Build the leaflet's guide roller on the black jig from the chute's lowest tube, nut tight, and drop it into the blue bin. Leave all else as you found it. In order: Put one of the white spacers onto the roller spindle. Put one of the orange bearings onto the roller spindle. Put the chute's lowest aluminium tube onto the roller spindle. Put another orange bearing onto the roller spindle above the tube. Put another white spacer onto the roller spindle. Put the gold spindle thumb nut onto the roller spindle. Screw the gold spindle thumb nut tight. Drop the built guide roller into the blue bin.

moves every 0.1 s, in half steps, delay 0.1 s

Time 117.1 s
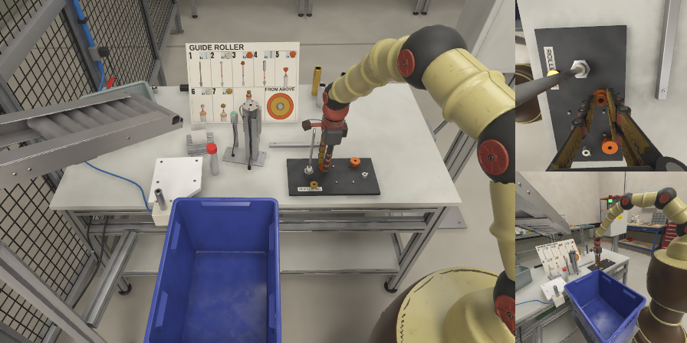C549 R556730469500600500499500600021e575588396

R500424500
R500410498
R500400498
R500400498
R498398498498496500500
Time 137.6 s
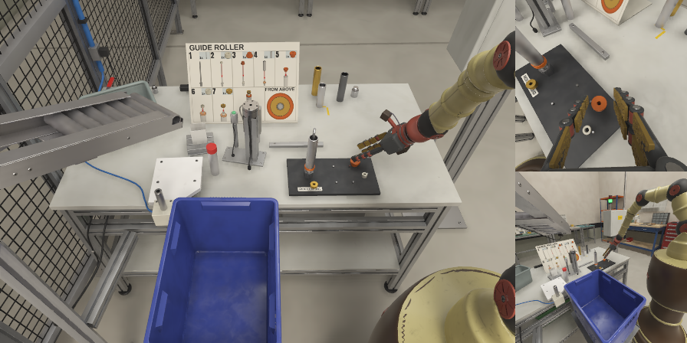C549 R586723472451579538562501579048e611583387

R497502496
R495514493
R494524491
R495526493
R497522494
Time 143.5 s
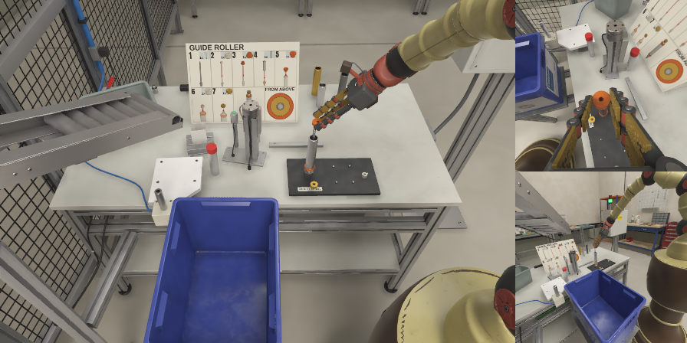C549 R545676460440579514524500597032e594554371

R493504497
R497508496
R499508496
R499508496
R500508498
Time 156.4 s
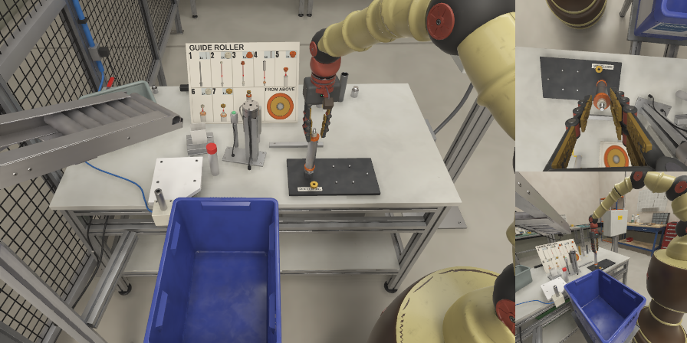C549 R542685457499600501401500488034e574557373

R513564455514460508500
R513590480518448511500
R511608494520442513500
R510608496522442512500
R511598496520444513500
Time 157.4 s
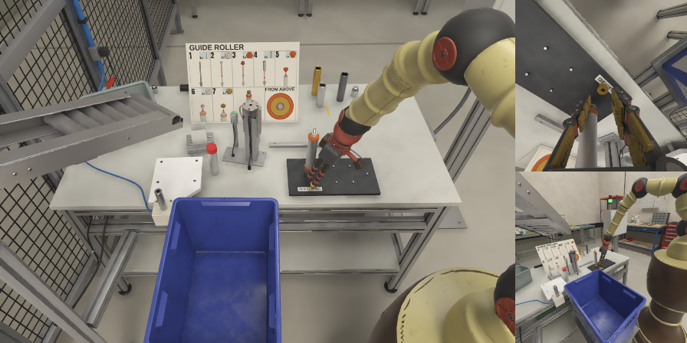C549 R546724449477595518437499422039e579574376

hold
hold
hold
R499508496
R497518492
R499524492
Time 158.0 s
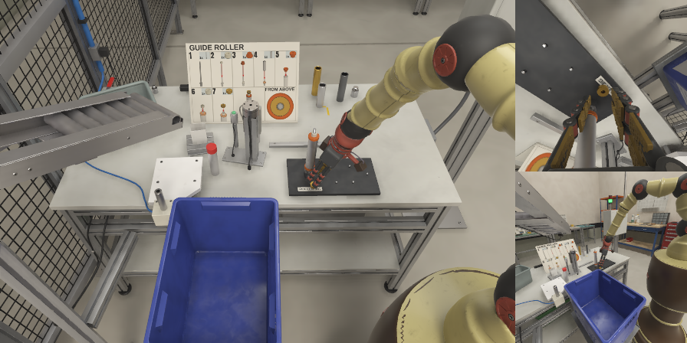C549 R546726449476595519438500422039e579576377

R499520496
R501518496
R499516496
R500508498
hold
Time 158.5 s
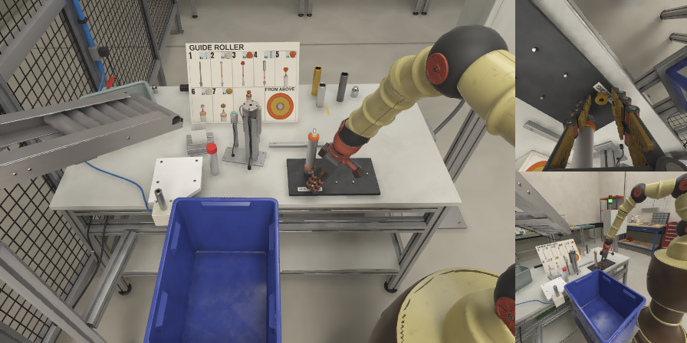C549 R545731448476595519438500422039e579580378

hold
R502496498500500500461
hold
hold
R500498498
hold
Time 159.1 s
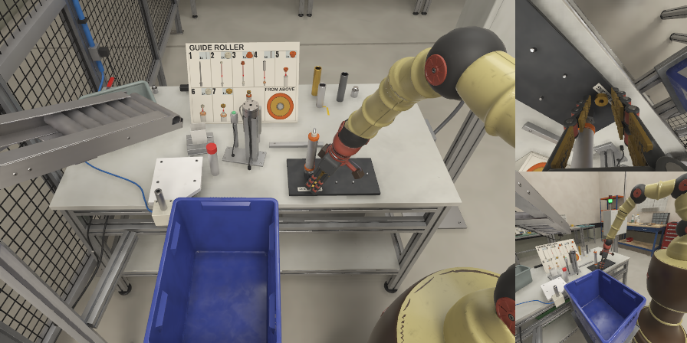C549 R546731448476595519438499422034e579580378

hold
hold
hold
hold
hold
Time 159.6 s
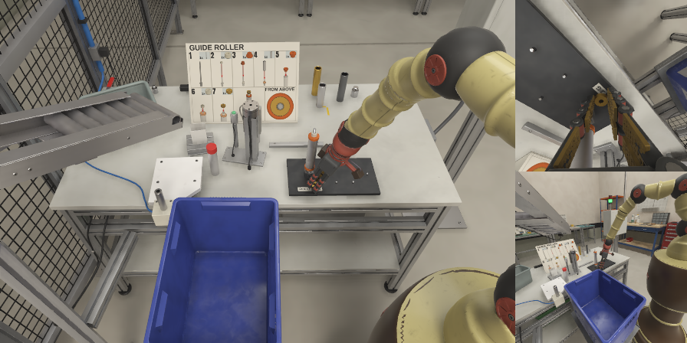C549 R545732448476595519438499422024e579580378

hold
hold
R502474498
R499450496502494500500
R490424492502468502500
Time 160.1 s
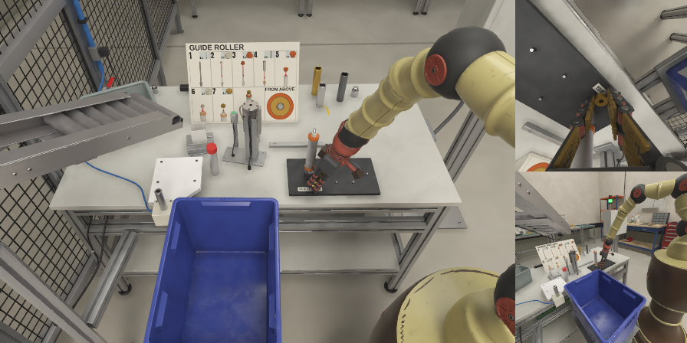C549 R545729448476595519438500422024e579577376

R480418479500436500500
R474416476498414500500
R471420475498404500500
R471424475498400502500
R473422474498400502500
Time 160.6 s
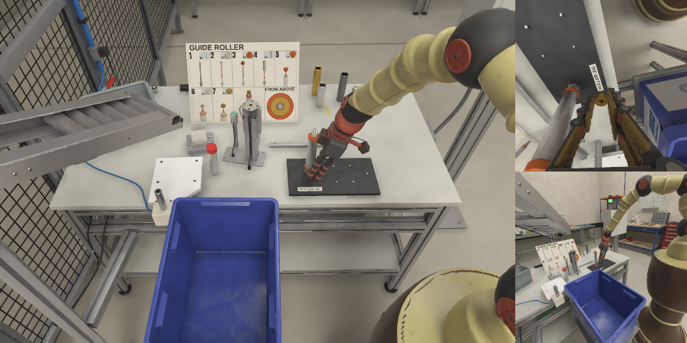C549 R540710443470595502495501400024e581569371

R481422483498400502500
R491422495498400502500
R502424512498400502500
R510424525500400502500
R516422534500400500500
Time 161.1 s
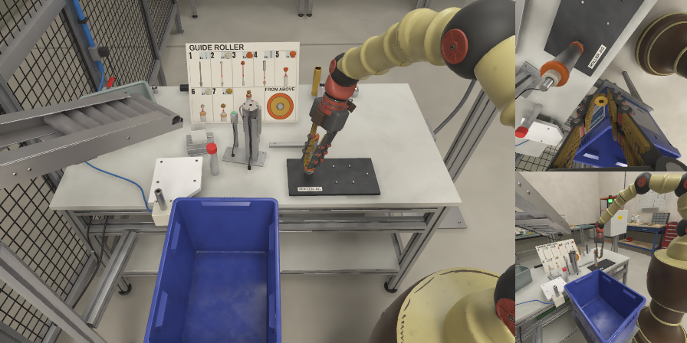C549 R538691442478595478573500431024e578567375

R518424535500402500500
R516432546500408500500
R512444555500420500500
R506466556500448500500
R500486549
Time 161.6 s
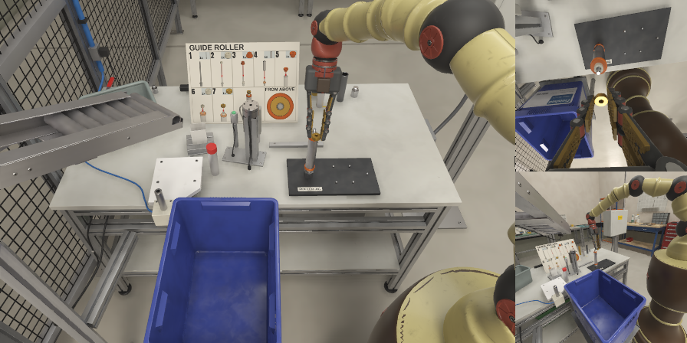C549 R541675454500595469600500501024e573572383

R501498528500494500500
hold
hold
hold
hold
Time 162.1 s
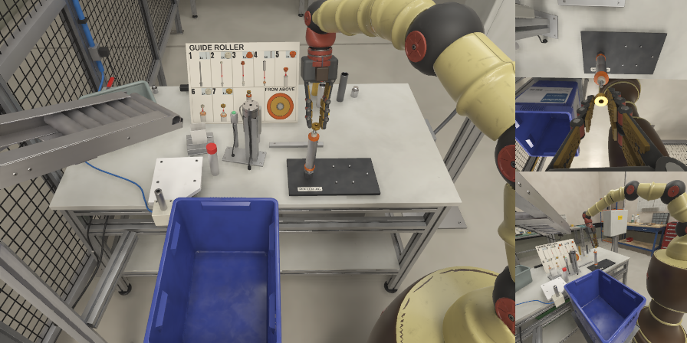C549 R541674459502595469600500506024e572574386

hold
hold
R500498500
hold
hold
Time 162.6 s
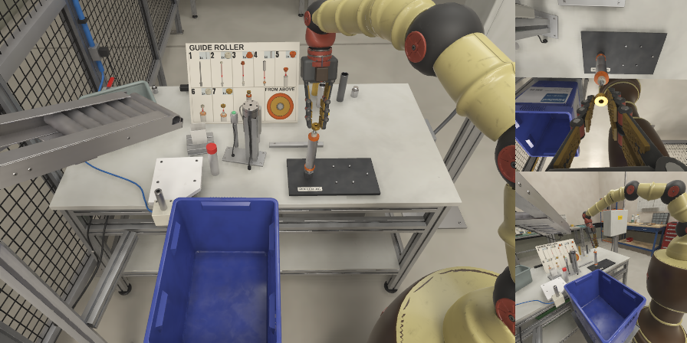C549 R541675459502595469600500506024e572575386

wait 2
R500500500
R501502504
R501504508
R501502508
R501504506
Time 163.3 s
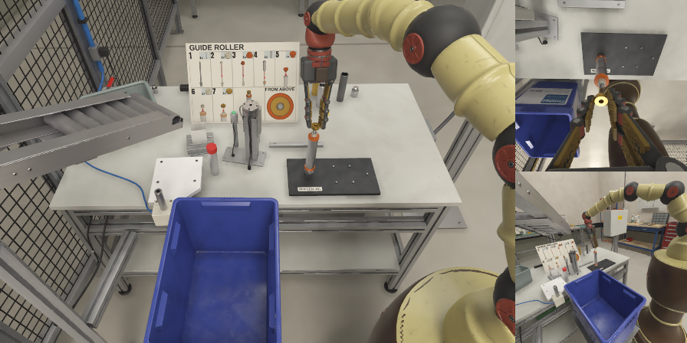C549 R541676461502595469600500506024e572577388

R501504506
R501504506
R501504504
R500508500
R502510498
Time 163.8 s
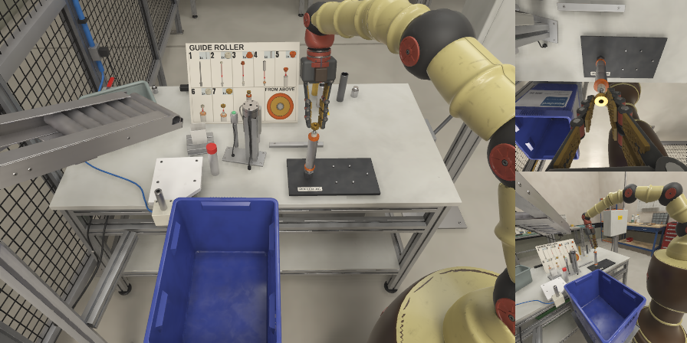C549 R541677463502595469600500506024e572579389

R501496496
hold
hold
hold
hold
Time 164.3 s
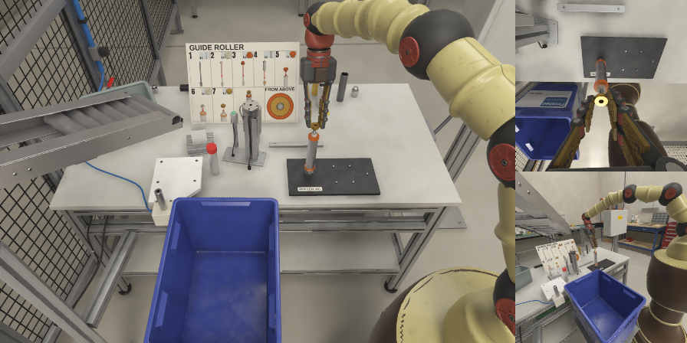C549 R541678463502595469600500506024e572579389

hold
R500492490
R501488484
R502488475
R503490473
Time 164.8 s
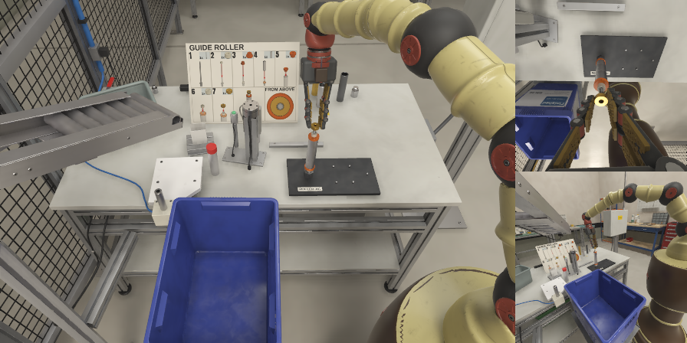C549 R542677461502595469600500506024e572576387

R502496479
hold
R500498498
hold
hold
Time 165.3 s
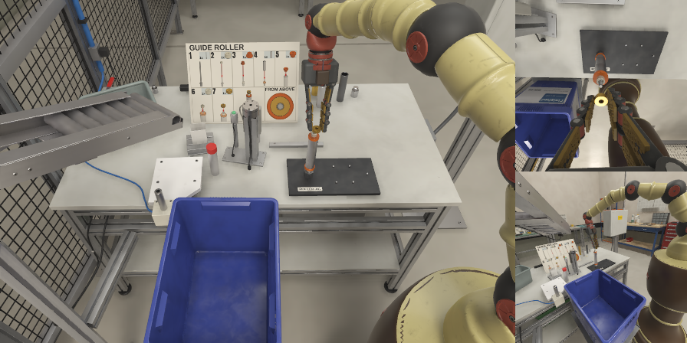C549 R542676458502595469600500506024e572575386

hold
hold
R501494496
R501494496
R501494496
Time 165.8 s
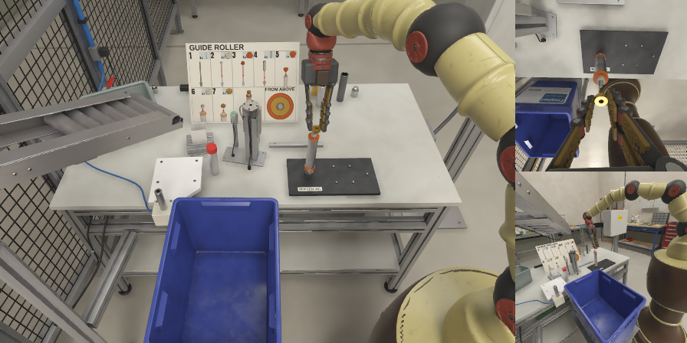C549 R542676458502595469600500506024e572574386

hold
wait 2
R500496502
R501498506
R499498508
R499500506
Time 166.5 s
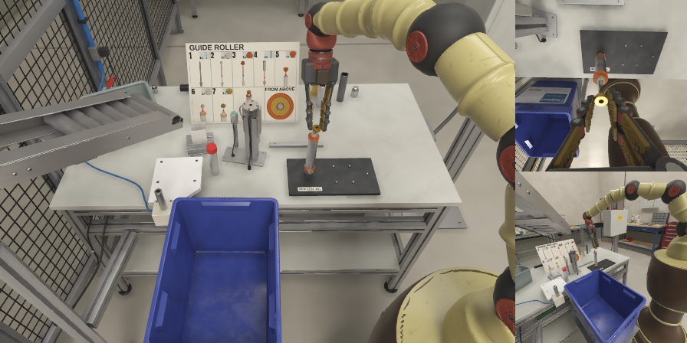C549 R542676459502595469600500506024e572575387

R499498506
R501498506
R501498508
R499500508
R499502506
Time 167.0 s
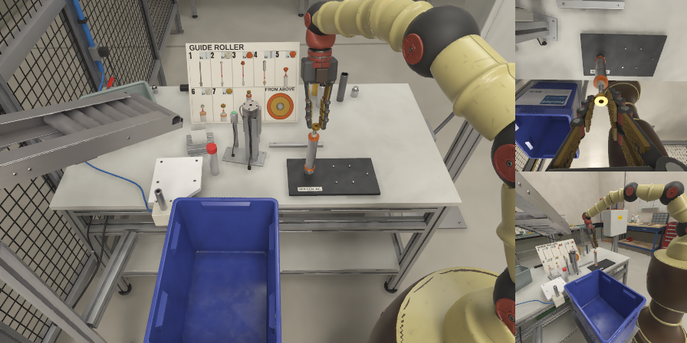C549 R542677461502595469600500506024e572577388

R498504502
R500506500
R502506498
R502496498
hold
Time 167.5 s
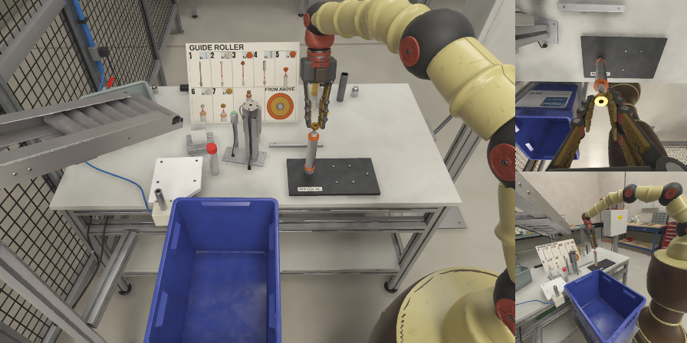C549 R542677462502595469600500506024e572578389

hold
hold
hold
hold
R501496494
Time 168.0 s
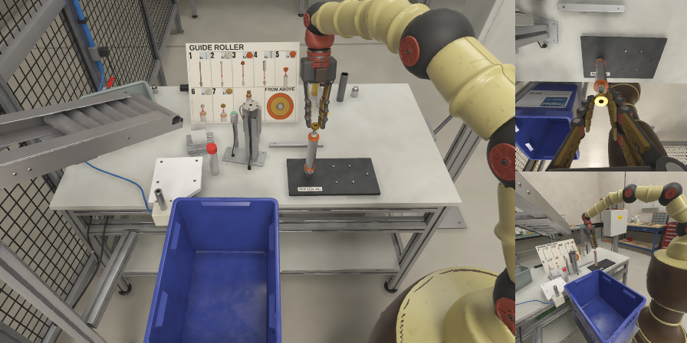C549 R542677462502595469600500506024e572578389

R500490490
R502486486
R502486477
R503492473
R502494479
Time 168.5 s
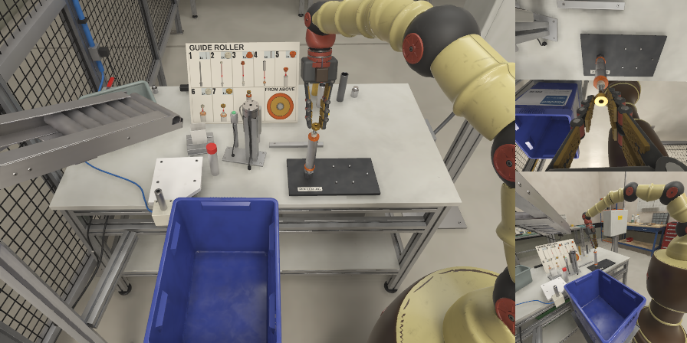C549 R542676459502595469600500506024e572575386

hold
hold
hold
hold
R500496498
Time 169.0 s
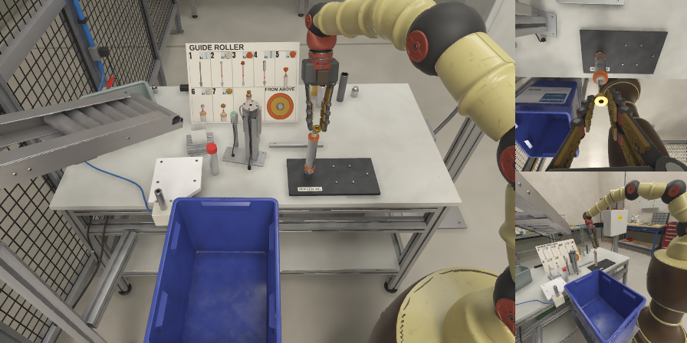C549 R542676458502595469600500506024e572574386

R500496502
R499498506
R499500508
R499502508
R499500508
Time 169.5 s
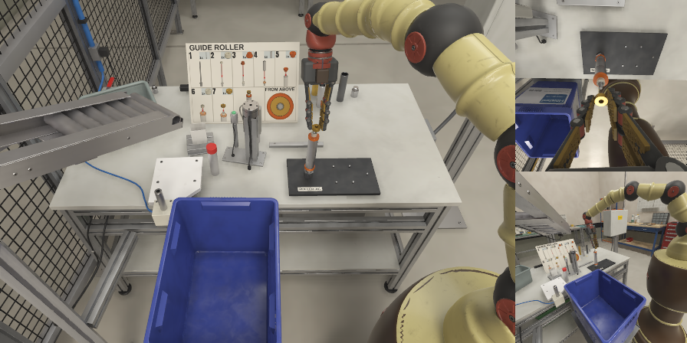C549 R542676460502595469600500506024e572576387

R499498508
R499498508
R499498508
R499502506
R501504504
